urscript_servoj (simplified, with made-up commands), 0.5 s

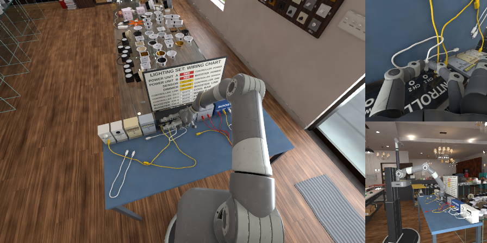R joints 4 72 20 78 9 50 -139, 623 254 53, -18 54 -82, -32 76 57, 5, tips 0 -14 175, 30 125 157, 0 14 176, -30 123 159. Torso joints 930. Base. Head 5 54. Camera 13 163 969, 58 5 -81, 9 -100 0
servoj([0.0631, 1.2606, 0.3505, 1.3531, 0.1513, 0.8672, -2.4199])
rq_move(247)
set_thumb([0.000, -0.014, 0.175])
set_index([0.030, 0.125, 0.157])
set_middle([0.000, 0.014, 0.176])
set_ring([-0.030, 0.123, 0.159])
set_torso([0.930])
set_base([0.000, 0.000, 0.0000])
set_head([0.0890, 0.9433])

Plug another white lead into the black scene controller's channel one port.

servoj([0.0402, 1.2895, 0.3439, 1.2792, 0.1331, 0.9063, -2.4098])
rq_move(255)
set_thumb([0.000, 0.006, 0.164])
set_index([0.030, 0.126, 0.156])
set_middle([0.000, -0.017, 0.160])
set_ring([-0.030, 0.127, 0.155])
set_base([0.000, 0.000, -0.0001])
